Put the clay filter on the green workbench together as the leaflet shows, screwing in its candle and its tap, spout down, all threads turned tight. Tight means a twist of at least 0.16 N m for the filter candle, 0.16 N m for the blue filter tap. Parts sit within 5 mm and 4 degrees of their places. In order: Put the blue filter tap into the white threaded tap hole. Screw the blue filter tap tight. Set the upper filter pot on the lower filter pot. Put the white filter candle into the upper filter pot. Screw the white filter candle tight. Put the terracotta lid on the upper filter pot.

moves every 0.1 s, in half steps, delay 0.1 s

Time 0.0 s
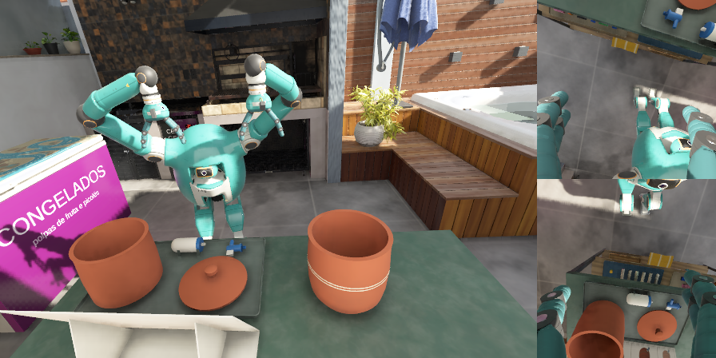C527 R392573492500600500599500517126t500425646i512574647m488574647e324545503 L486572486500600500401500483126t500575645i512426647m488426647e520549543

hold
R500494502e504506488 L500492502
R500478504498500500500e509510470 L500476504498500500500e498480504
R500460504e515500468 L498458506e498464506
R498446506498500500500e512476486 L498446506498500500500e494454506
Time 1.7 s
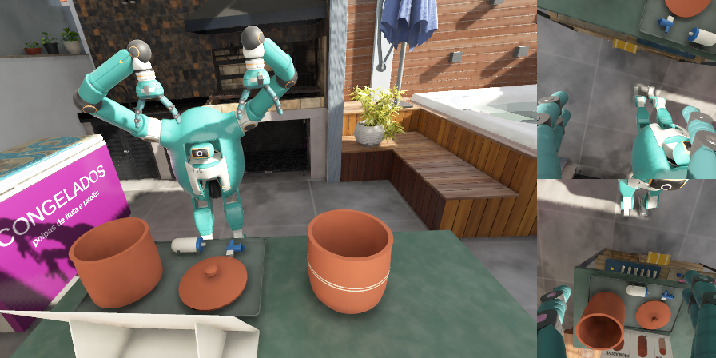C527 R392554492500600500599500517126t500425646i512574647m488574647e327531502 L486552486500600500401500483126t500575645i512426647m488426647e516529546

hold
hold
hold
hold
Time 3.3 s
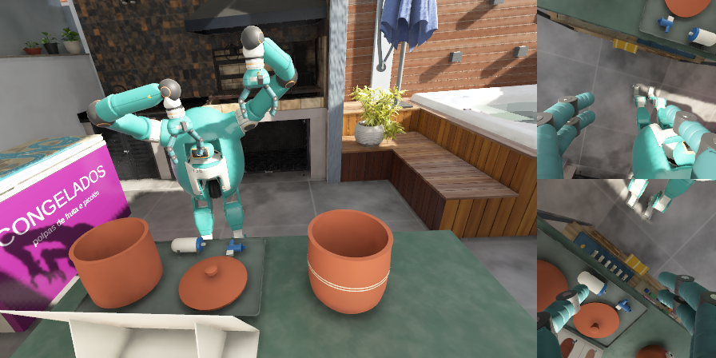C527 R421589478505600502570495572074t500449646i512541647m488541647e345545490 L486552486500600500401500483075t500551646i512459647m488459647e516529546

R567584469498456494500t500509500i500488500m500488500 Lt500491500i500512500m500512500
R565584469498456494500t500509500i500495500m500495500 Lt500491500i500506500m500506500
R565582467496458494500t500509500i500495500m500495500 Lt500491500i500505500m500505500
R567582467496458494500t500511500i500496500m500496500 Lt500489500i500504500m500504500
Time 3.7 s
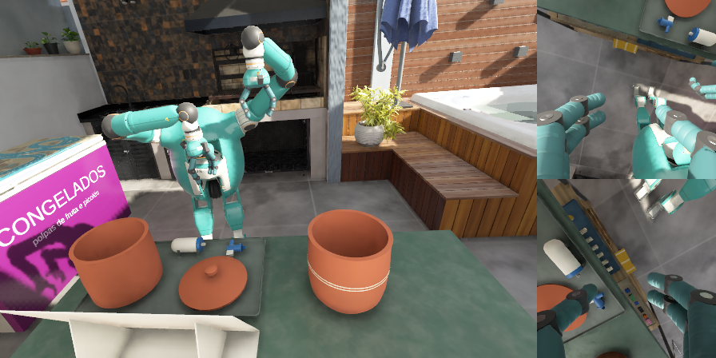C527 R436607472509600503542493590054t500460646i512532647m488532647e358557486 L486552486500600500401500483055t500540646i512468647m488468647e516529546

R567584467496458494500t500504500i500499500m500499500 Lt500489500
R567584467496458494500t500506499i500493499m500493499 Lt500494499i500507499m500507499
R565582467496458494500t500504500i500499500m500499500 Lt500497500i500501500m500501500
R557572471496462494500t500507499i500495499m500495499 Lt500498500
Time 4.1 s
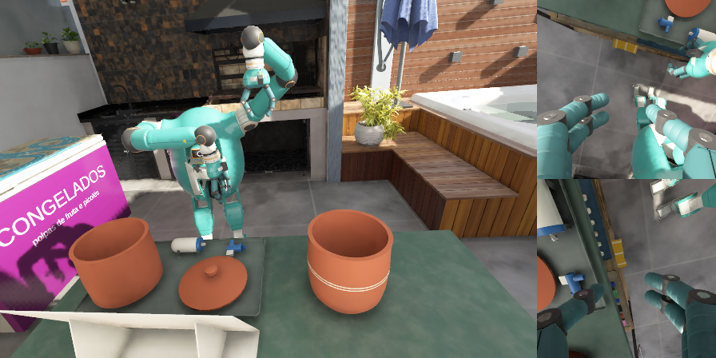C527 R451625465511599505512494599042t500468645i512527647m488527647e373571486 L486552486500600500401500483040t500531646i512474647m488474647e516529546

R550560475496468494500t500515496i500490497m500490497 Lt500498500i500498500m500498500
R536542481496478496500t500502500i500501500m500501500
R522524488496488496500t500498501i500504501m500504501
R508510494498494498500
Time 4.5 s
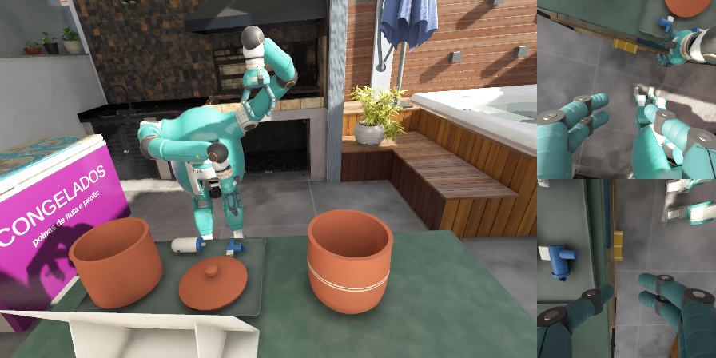C527 R459635461513599505494496600033t500474645i512525646m488525646e383578489 L486552486500600500401500483040t500529646i512472647m488472647e516529546

hold
R500500502
hold
B501500499
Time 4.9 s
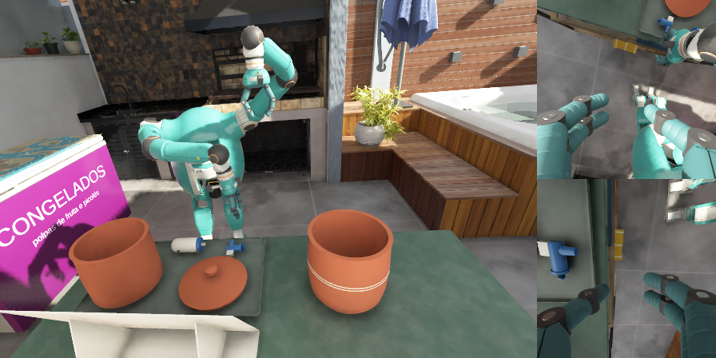C527 R459636461513599505493496600039t500471646i512528647m488528647e383578489 L486552486500600500401500483040t500529646i512472647m488472647e516529546

B509504494
B522510484
B536516474
B544519468
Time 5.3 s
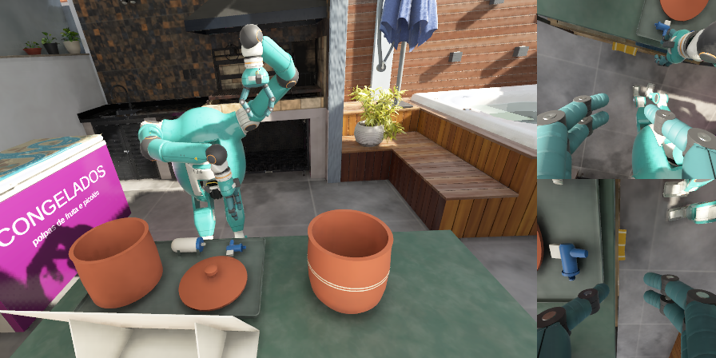C527 R458635452514599504497497600039t500471646i512528647m488528647e384578482 L486551476501600499401500487040t500529646i512472647m488472647e519529533

R504504492 B544518468
B536515474
B522509484
hold
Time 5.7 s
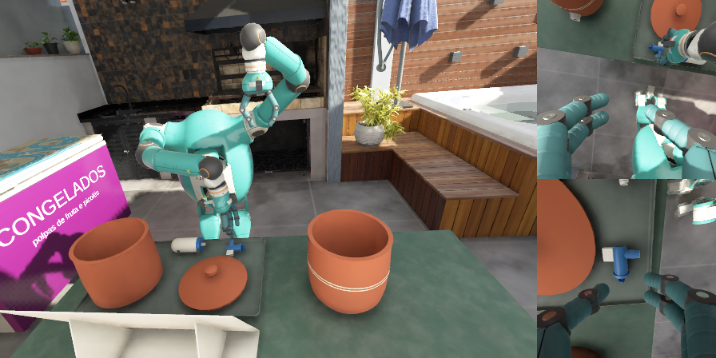C527 R457636431514599504505496600039t500471646i512528647m488528647e385578470 L487552453500600500400500495040t500529646i512472647m488472647e524529510

hold
hold
hold
hold
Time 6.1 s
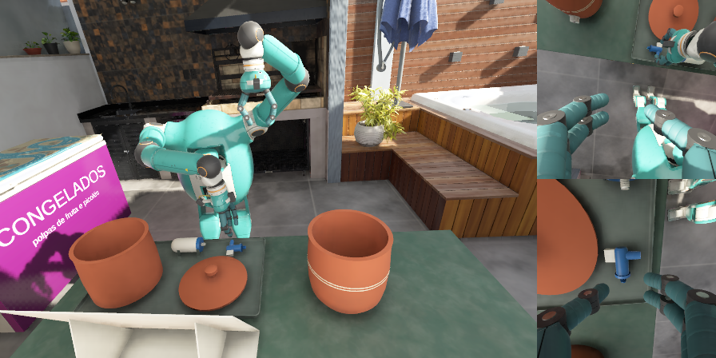C527 R457635433514599503505496600039t500471646i512528647m488528647e385578470 L486552456500600500400500495040t500529646i512472647m488472647e523529510

hold
hold
hold
hold
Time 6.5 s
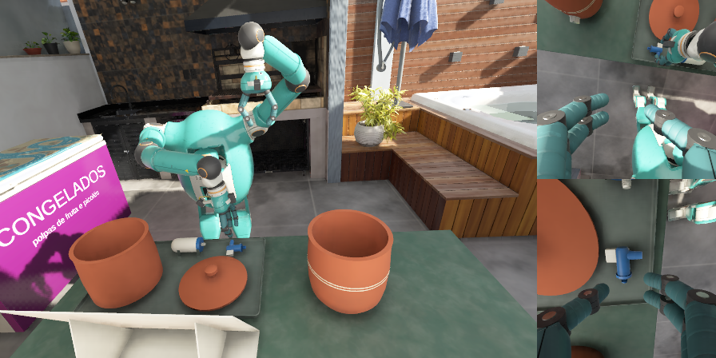C527 R457635433514599503505496600039t500471646i512528647m488528647e385578470 L487552455500600500400500495040t500529646i512472647m488472647e523529510

hold
R502514498t500501500i500499500m500499500 L500506498498492504500e506498510
R504528496 L498514500496480508500e514496522
R508548496 L498526502494464516500e531506529
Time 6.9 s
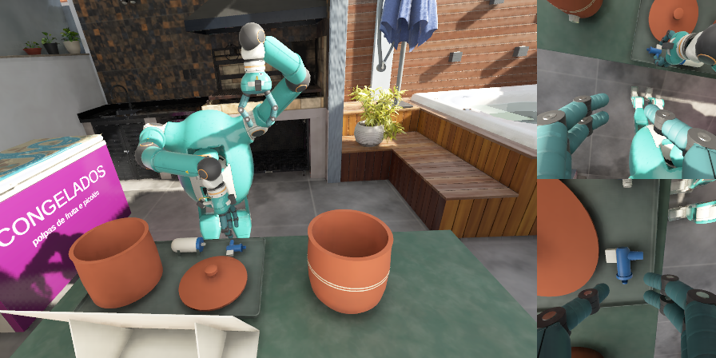C527 R457639432514599504505496600038t500472646i512527647m488527647e386580470 L486554455498600498401497488040t500529646i512472647m488472647e525529512

R510560496 L500538500492448524500
R512568498 L500550498493434532500
R510556498 L498554498495428538500
R506538500 L498556500499428542500
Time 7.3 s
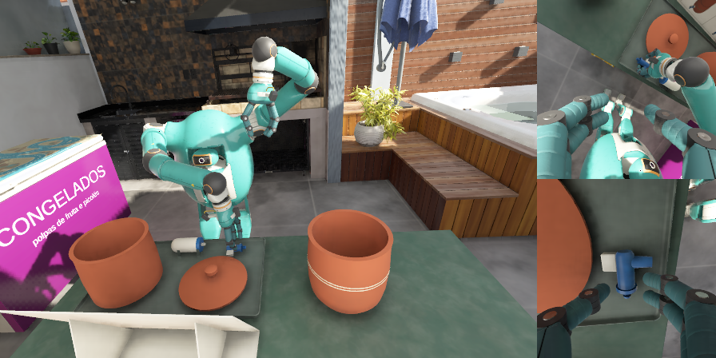C527 R460651432514599504505496600037t500472646i512527647m488527647e390587472 L486563454478597488419475446040t500529646i512472647m488472647e536535520

R502524500t500504500i500496500m500496500 L498556500503428544500
R502514500t500505500i500495500m500495500 L498556500507428546500
Rt500505500i500495500m500495500 L498558500511432548500
R500502500t500505500i500495500m500495500 L498558498515436552500
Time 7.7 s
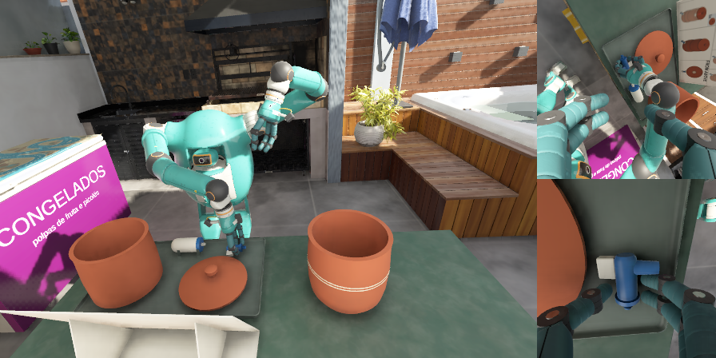C527 R460655432514599503505496600029t500477645i512523647m488523647e391589473 L484576454457587475469459414040t500529646i512472647m488472647e547545531

Rt500505500i500495500m500495500 L496556498519438554500
Rt500505500i500495500m500495500 L496556498523440556500
Rt500501500i500495500m500499500 L496556498525444558500
Ri500495500 L498560500527448560500
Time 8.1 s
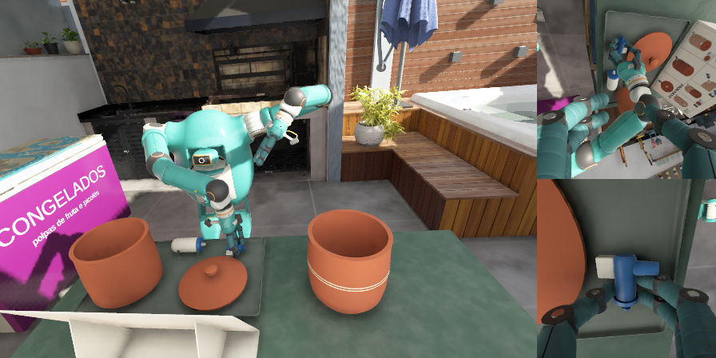C527 R460655432514599503505496600022t500480646i512518647m488520647e391589473 L483588453438570464525474407040t500529646i512472647m488472647e553553542

Rt500504499i500498499m500496499 L498558500531452559500
R500492500t500511497i500495498m500492498 L496558498535456561500
R498484500500502500500t500516494i500491496m500488496 L494556498535460563500
R498470500t500517493i500489495m500487495 L496554498535466561500
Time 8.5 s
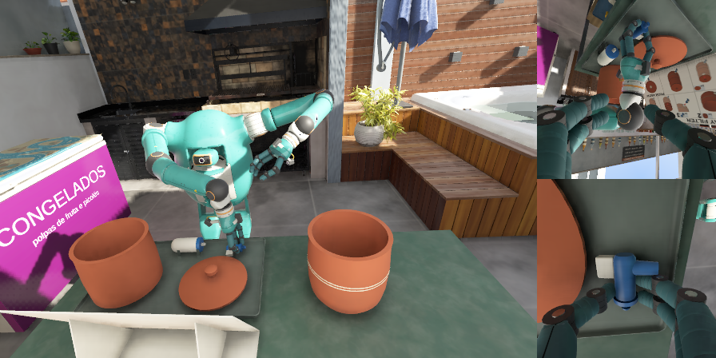C527 R460653432514599503506496600020t500481646i512517647m488519647e390588472 L482600453425548455558517420040t500529646i512472647m488472647e555558547

R498460500500502500500i500488495m500486495 L498550498535472557500
R498456500502510500500i500488496 L496550498535478557500
R498458502502524502500 L496550498537480559500
R500458506502540506500e500468498 L496550496539482561500
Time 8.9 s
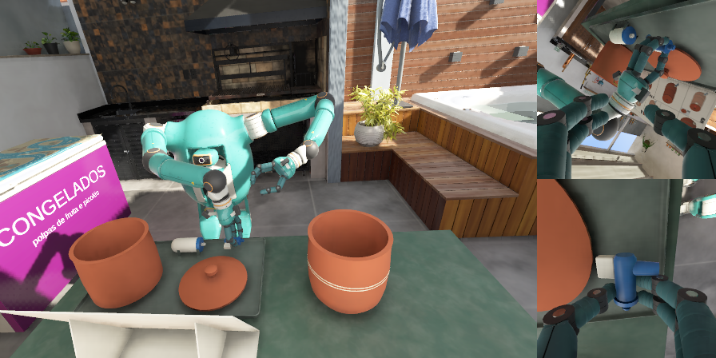C527 R459645432514599503515495599019t500482645i512517646m488519647e389584471 L481611453417527451554561442040t500529646i512472647m488472647e555561543

R504462508504560508500e506466504 L496552496541486565500
R504468512504578508500e508472504 L496554496541490565500
R506472514504588508500e510476506 L496548496539494559500
R504474512502592508500e512476506 L496540496533496549500
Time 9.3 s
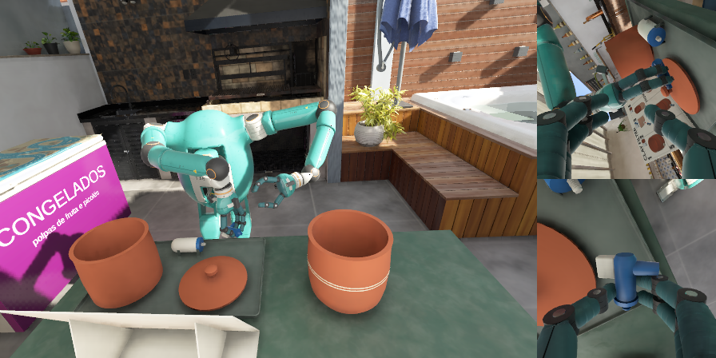C527 R460637434508600499564495577019t500482645i512517646m488519647e390577472 L480621452414502449521593470040t500529646i512472647m488472647e555568531

R506474512502594506500e514478508 L498526498521498534500e498536472
R506472514500594506500e514476510 L500514500510500518500
R506470514498594506500 L500504500504500506500
R504474514496594504500 L498502500502500502500
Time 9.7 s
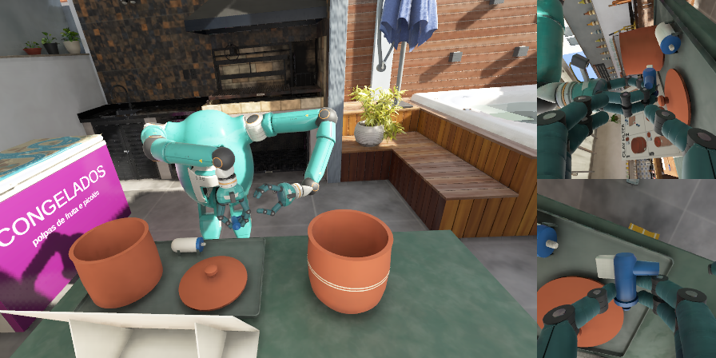C527 R461631437502600496598499518019t500482645i512517646m488519647e394572474 L480625451415494448505598480040t500529646i512472647m488472647e554573526

R504474512494594502500
R504474512494594502500
R506472512492594502500e520474516
R506474512490590502500e518472518
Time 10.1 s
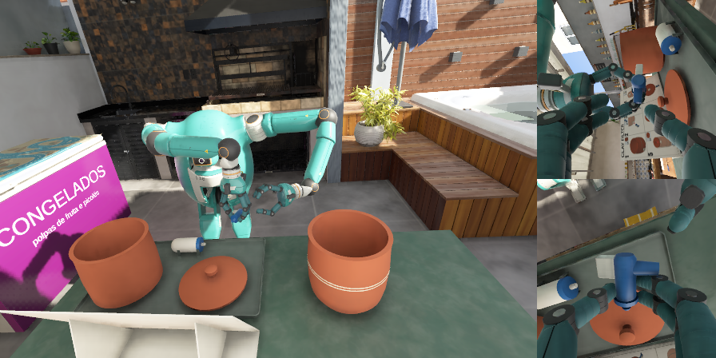C527 R462626439495600492586500450019t500482645i512517646m488519647e397568476 L479625451415493448505598481040t500529646i512472647m488472647e554573526

R504478512490576500500
R504484510492560500500
R502490504496538500500
R500494502498520500500
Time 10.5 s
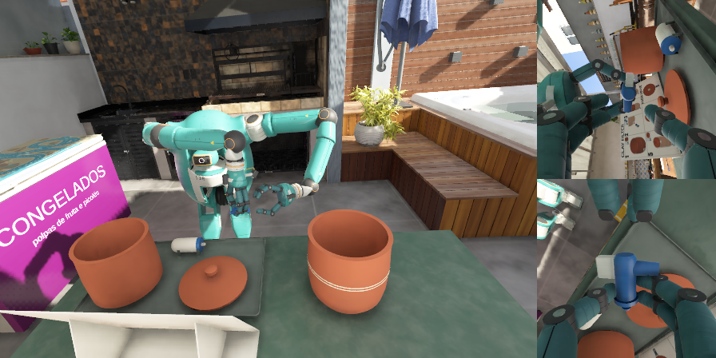C527 R463622441490599489556497417019t500482645i512517646m488519647e400565478 L479625451415494448505598480040t500529646i512472647m488472647e554573526

hold
R500498500500502498500
hold
R500500500500500500500
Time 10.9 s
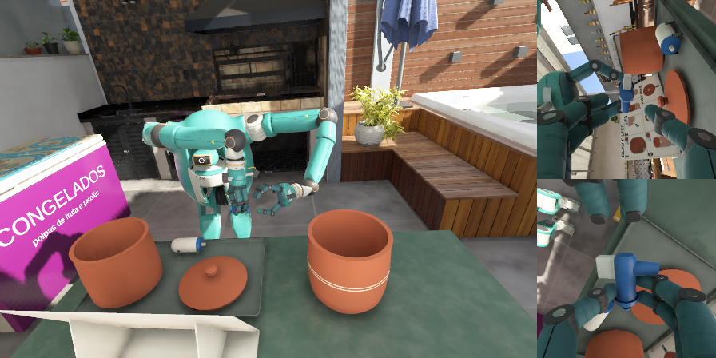C527 R463622441491599490553496415019t500482645i512517646m488519647e400564478 L479625451415494448505598480040t500529646i512472647m488472647e554573526

L496500498t500498500i500501500m500501500
L486500492498502500500t500491498i500506499m500506499
L474500484t500498500i500501500m500501500
L464498477496502500500t500490497i500508498m500508498
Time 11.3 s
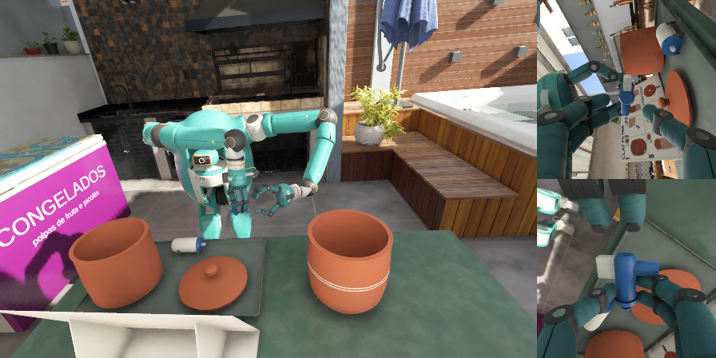C527 R463622441490599489553496415019t500482645i512517646m488519647e400564478 L477625450415493448504598480032t500524645i512475646m488475646e553574524

L458498475496502500500t500502501i500500501m500500501
L464500479
L474498484t500498501i500503501m500503501
L486498492i500505500m500505500
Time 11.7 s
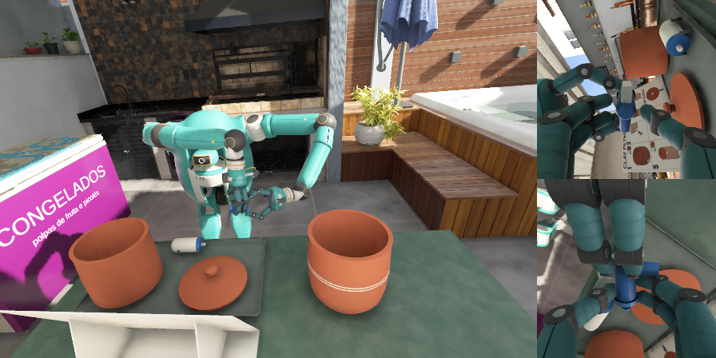C527 R463622441490599489553496415019t500482645i512517646m488519647e400564478 L469625445414492449504597478031t500524645i512476647m488476647e551577518

Lt500495500i500506500m500506500
Lt500496500i500505500m500505500
L500500500t500496500i500505500m500505500
Lt500495500i500506500m500506500
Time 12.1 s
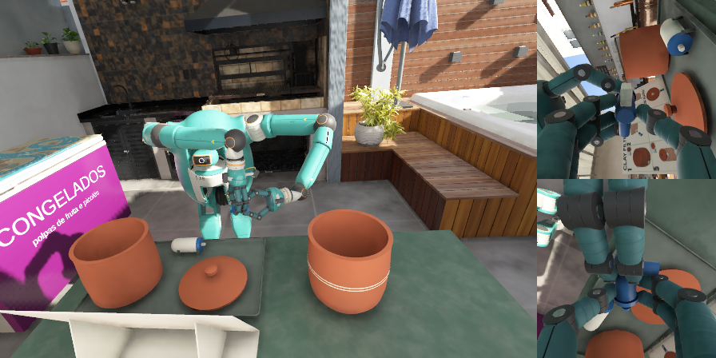C527 R463622441490599489553496415019t500482645i512517646m488519647e400564478 L468625445414492449504597478019t500519645i512483647m488483647e551577518

Lt500501500i500506500m500506500
Lt500497499i500502499m500503499
Lt500488495i500508496m500508496
Lt500478491i500513494m500513494
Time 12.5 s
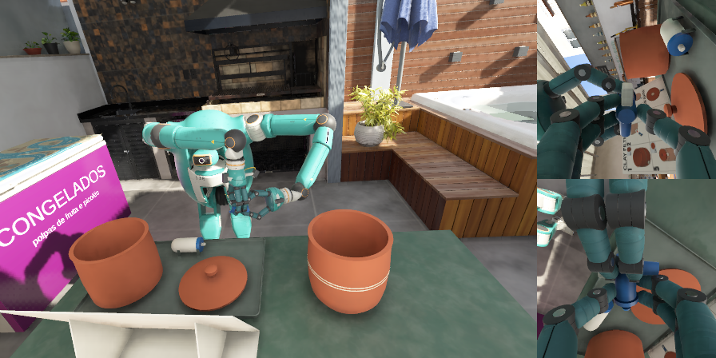C527 R463622441490599489553496415019t500482645i512517646m488519647e400564478 L468625445414492449504597478016t500518646i512485647m488485647e551577518

Lt500476488i500516492m500517492
Lt500477489i500516493
Li500517493m500518492
hold
L500500500500502500500
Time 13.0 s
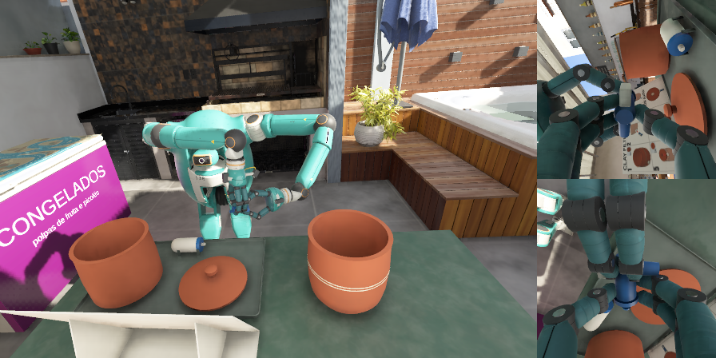C527 R463622441490599490553496415019t500482645i512517646m488519647e400564478 L468625445414492449504597478013t500516645i512486646m488485646e551577518

hold
hold
R500504500t500510497i500493498m500492498
Rt500502500i500499500m500499500
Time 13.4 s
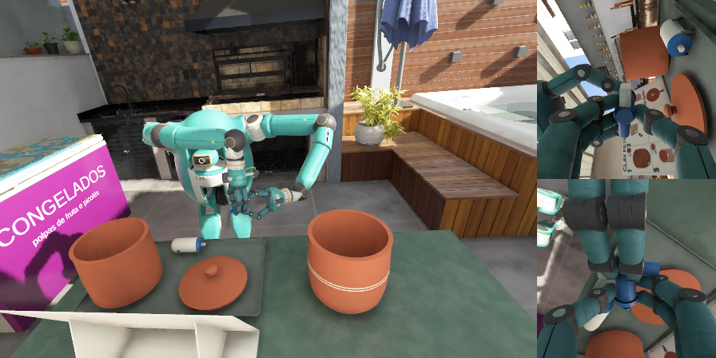C527 R463622441490599490553496415019t500482645i512517646m488519647e400564478 L468625445414492450504597478013t500516645i512486646m488485646e551577518

R500504500t500499500i500501500m500501500
R500502500t500498500i500503500m500502500
R500494500t500497500i500504500m500503500
R500484500t500494500i500507500m500506500
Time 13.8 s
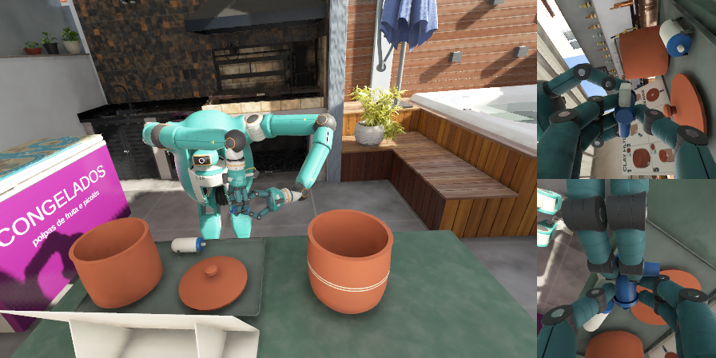C527 R463622441490599490553496415025t500479646i512520647m488522647e400564478 L468625445414492450504597478013t500516645i512486646m488485646e551577518

R496464498m500504500
R488450496 L502500500
R482444494 L512504500506496504500
R480448492t500499500i500501500 L524508500514490510500
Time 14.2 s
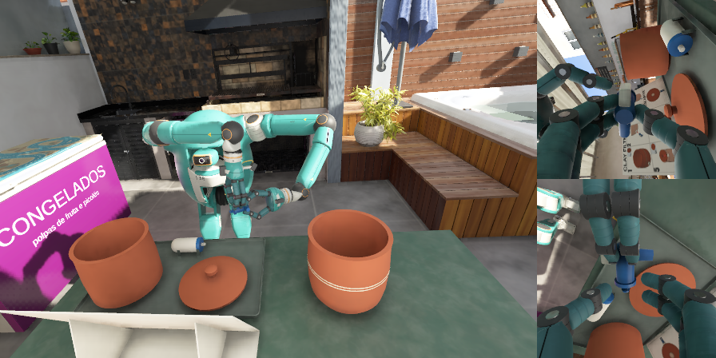C527 R460612441490599489553496415034t500474646i512525647m488526647e398560479 L469625445414492449503598479013t500516645i512486646m488485646e551577518

R484460492 L546512499526484518500
R488476494 L568516497538478525500e510492526
R494490496 L584522497545474535500
R498498498 L590522494547470541500
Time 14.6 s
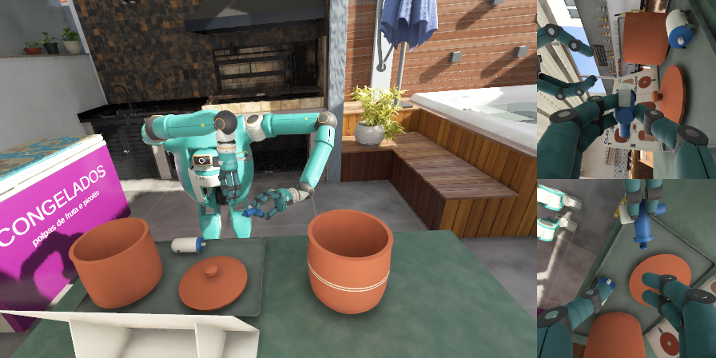C527 R458606439490599489553496415035t500473646i512526647m488526647e396557479 L483628444425492434486599504013t500516645i512486646m488485646e553576524

L594524494549468545500
L594522496545468549500
L596524496541468553500
L594524494537466553500
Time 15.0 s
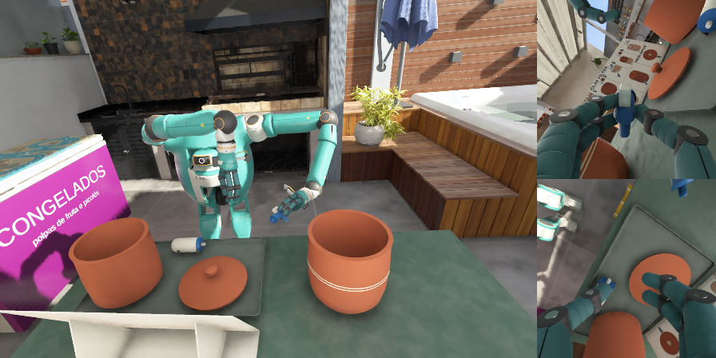C527 R458606439490599489553496415035t500473646i512526647m488526647e397557479 L504634443445494416448581528013t500516645i512486646m488485646e556576531

L594524492533466555500e504500514
L592524494529466557500e502502508
L592524494525466560500e502504506
L590524494521466560500e502506504
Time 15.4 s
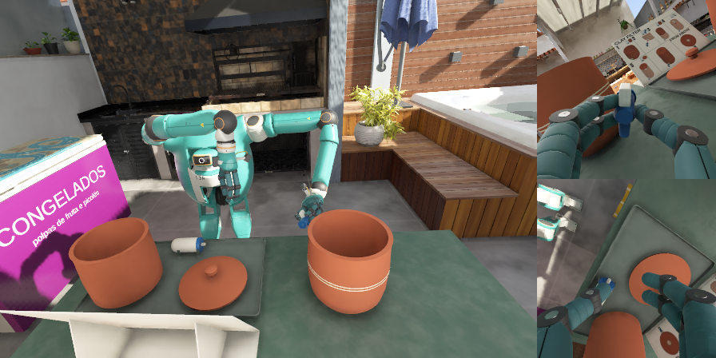C527 R458606439490599489553496415035t500473646i512526647m488526647e397557479 L525639441471497404414544525013t500516645i512486646m488485646e556576533

Re500494502 L582520495515470556500e500506502
L574518495511472548500
L556512495509478538500
L538512497506484528500
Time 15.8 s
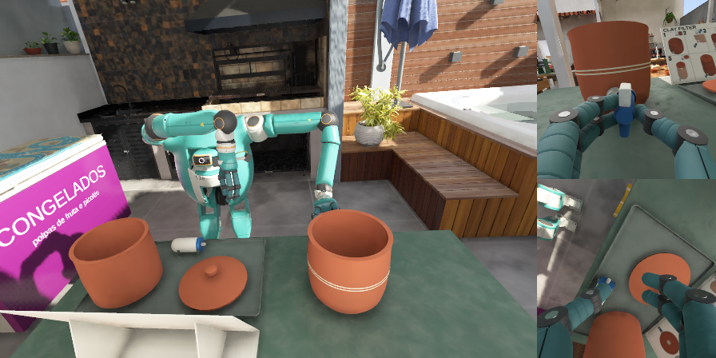C527 R458606439490599489553496415035t500473646i512526647m488526647e397556479 L541643440491499400401507509013t500516645i512486646m488485646e557578533

L522506498502490514500
L510502500500496506500
L502500500
hold
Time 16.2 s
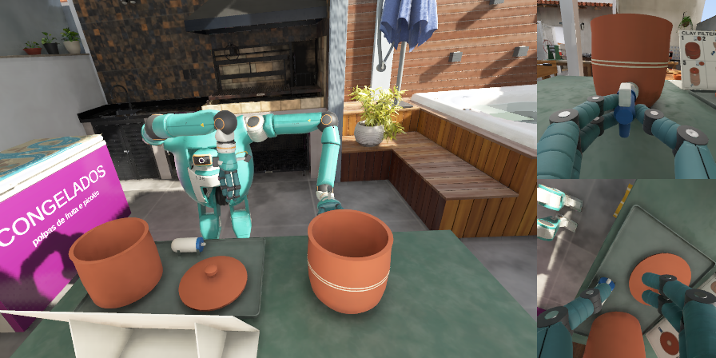C527 R458606439490599489553496415035t500473646i512526647m488526647e397556479 L544644439496500400400500504013t500516645i512486646m488485646e557578534

hold
L496502494
L494506488500498498500
L492512480
L492514474502496498500
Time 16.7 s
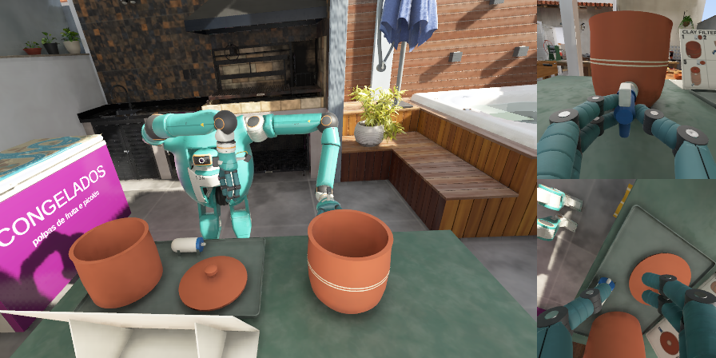C527 R458606439490599489553496415035t500473646i512526647m488526647e397556479 L543645437496500400400501504013t500516645i512486646m488485646e556580531

L492512472502496498500
L492508472
L494506478500498498500
L498502484
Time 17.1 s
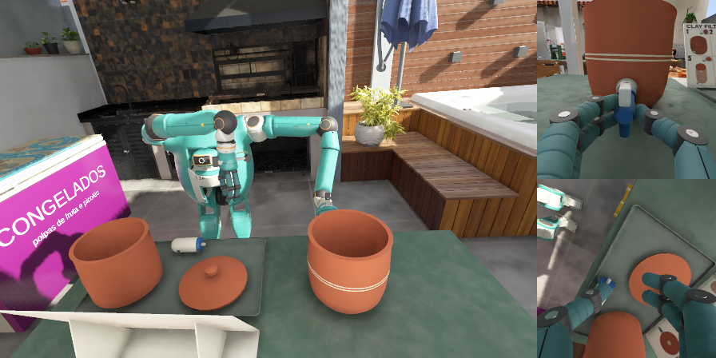C527 R458606439490599489553496415035t500473646i512526647m488526647e397556479 L542647431499501400400502501013t500516645i512486646m488485646e555583527

L500500488
L502500490
hold
L500504498
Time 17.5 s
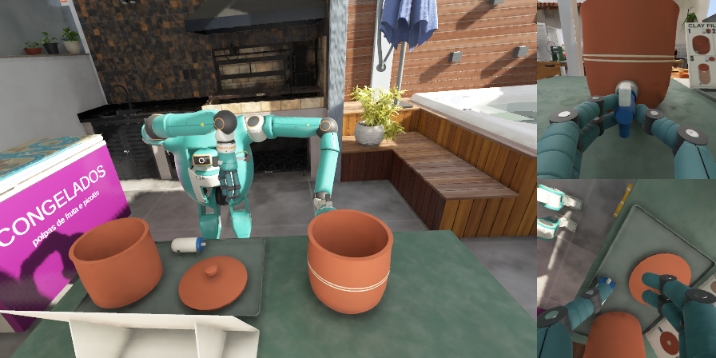C527 R458606439490599489553496415035t500473646i512526647m488526647e397556479 L542647429499500400400503501013t500516645i512486646m488485646e555583526

hold
hold
L500504498500500478500e496498490
L500504498499500450500
L500504498499500422500
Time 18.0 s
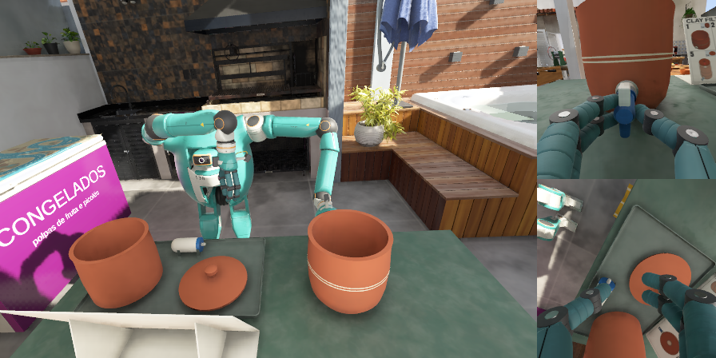C527 R458606439490599489553496415035t500473646i512526647m488526647e397556479 L542647429499500400402520501013t500516645i512486646m488486646e554583525

L500506498496500404500
L500504498496500412500e496500488
L500504498499500434500t500483493i500513495m500514495
L500504498503502466500t500494498i500505498m500505498
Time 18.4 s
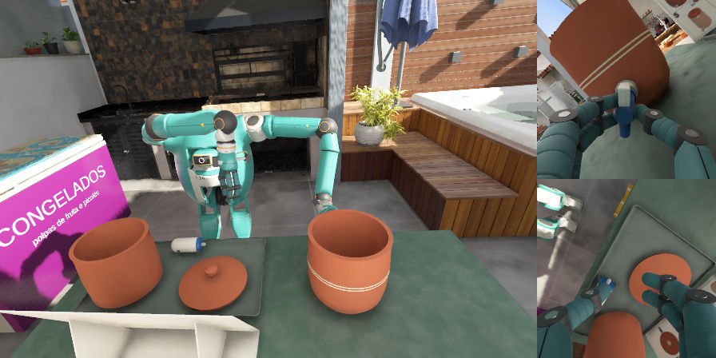C527 R458607439490599489553496415035t500473646i512526647m488526647e397556479 L542647429498498400431572500013t500516645i512485646m488485646e554583523

L500504496506504494500t500501500i500499500m500499500
L502504496504504516500t500502500i500498500m500498500
L504506496503502530500t500504500i500498500m500497500
L506510496503500536500t500504500i500497500m500497500
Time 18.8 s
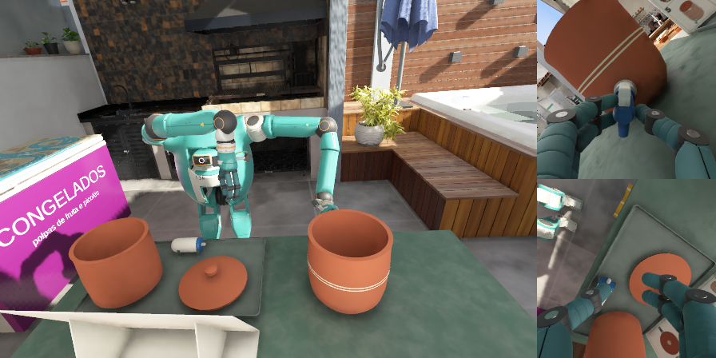C527 R458606439490599489553496415035t500473646i512526647m488526647e397556479 L542648429496501400426567503019t500518645i512482647m488482647e554583524

L508512500503500538500t500513501i500487500m500488500
L508514502503500538500t500519501i500478499m500481500
L510512500501500538500i500478499e498508494
L514514500501500536500i500489500e496508492
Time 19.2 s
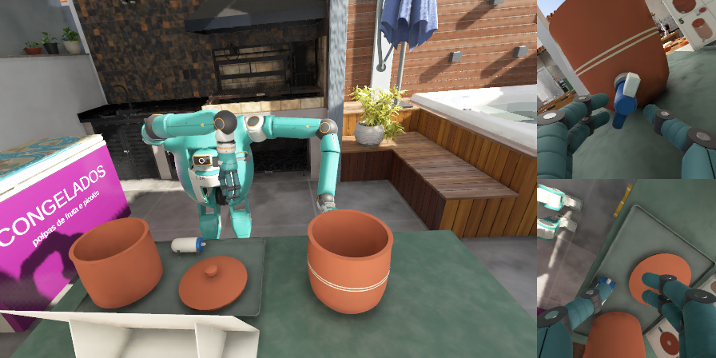C527 R458606439490599489553496415035t500473646i512526647m488526647e397556479 L544651429496501400410543504053t500535646i512464647m488467647e554585524

L518516500501500536500i500498500
L522514500501500538500i500503500
L524516500503500538500
L528512498503500536500
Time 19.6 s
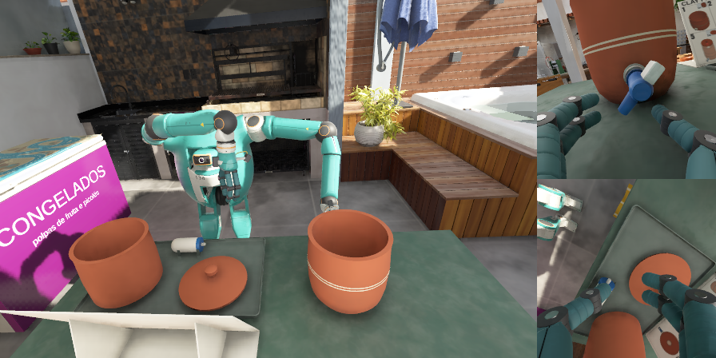C527 R458606439490599489553496415035t500473646i512526647m488526647e397556479 L548654429496501400401516504059t500538646i512462646m488463647e553587523

L526510498501500534500
L516508500500500520500
hold
hold
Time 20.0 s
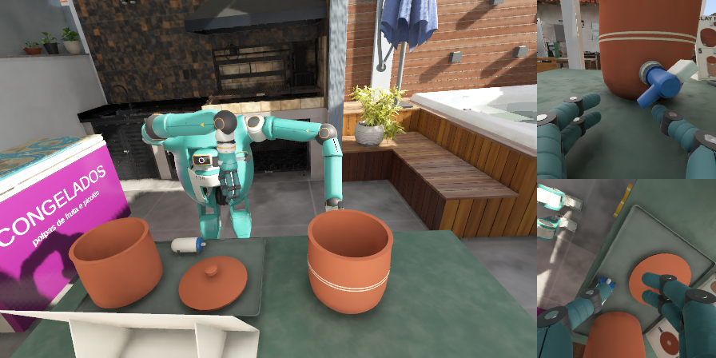C527 R458606439490599489553496415035t500473646i512526647m488526647e397556479 L552655428496501400400501504059t500538646i512462646m488463647e553589523

hold
L518490502
L534480501500498502500
L534468501
L526458500
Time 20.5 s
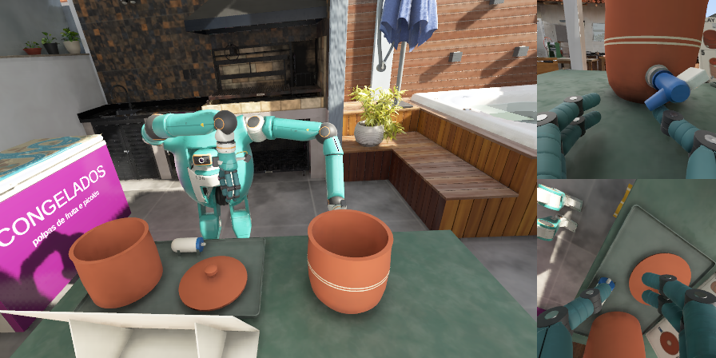C527 R458606439490599489553496415035t500473646i512526647m488526647e397556479 L556653428496501400400500504060t500539646i512462646m488463647e554587525

L510450500t500499499e506460516
L492450500
L474456498
L460466499
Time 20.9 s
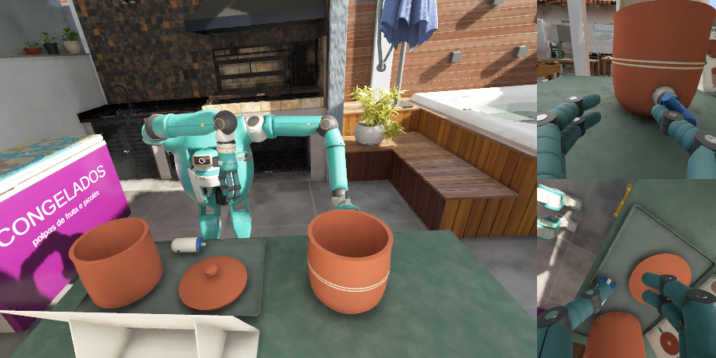C527 R458607439490599489553496415035t500473646i512526647m488526647e397556479 L557643428497501400400500503058t500537645i512462646m488463647e556579529

L450488501
L448508501
L456526501t500502500
R500500500 L466540501t500503501
